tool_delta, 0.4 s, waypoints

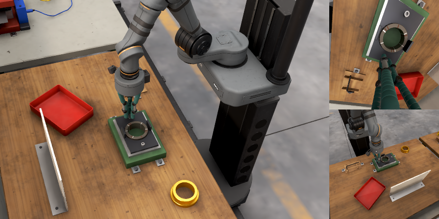R -57 1134 1032, 0 100 0, -2 0 -100, 12. Base. Camera 1209, 5 73 68, 100 -6 0

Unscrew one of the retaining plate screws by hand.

R500500504501500500515
